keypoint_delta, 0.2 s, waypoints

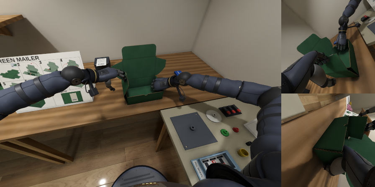R 116 495 509, -3 75 66, -99 8 -15, 7, tips 17 35 124, 21 56 124, 4 58 124, -12 59 121, -27 60 109. L -119 374 415, 23 92 32, -74 38 -56, 62, tips 15 -8 125, 21 -85 126, 4 -85 126, -12 -86 122, -27 -88 109. Base. Head -11 47. Camera 515, 0 73 68, 100 0 0

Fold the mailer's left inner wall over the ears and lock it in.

R500515500498497501511497503t500509497i500498499m500500500r500502500l500500500 L534535526501500508530497474t500500500i501498500m500500500r500501500l500500501 B500500500
